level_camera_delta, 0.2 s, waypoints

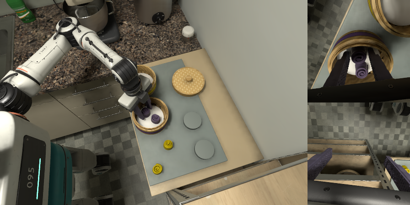R -67 555 -201, 0 100 0, -18 0 98, 128. L -58 703 277, 17 98 -12, 57 0 82, 46. Camera 754, -3 91 41, 100 3 0

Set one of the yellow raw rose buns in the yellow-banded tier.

R500500500 L500494500
